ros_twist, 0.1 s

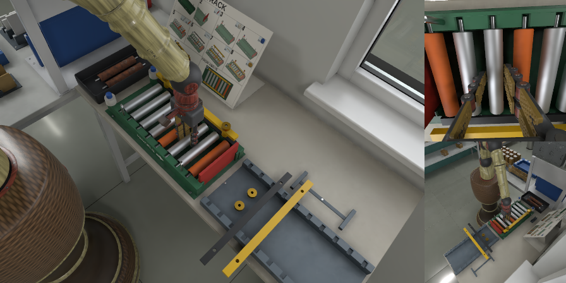R 502 -273 854, 3 0 -100, 18 98 0, 34. Camera 59 -618 1694, 48 27 -84, 57 -82 6

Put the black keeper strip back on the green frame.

twist: {linear: {x: 0.004, y: -0.002, z: 0.100}, angular: {x: 0.00, y: 0.00, z: 0.00}}
gripper: {position: 0.043}
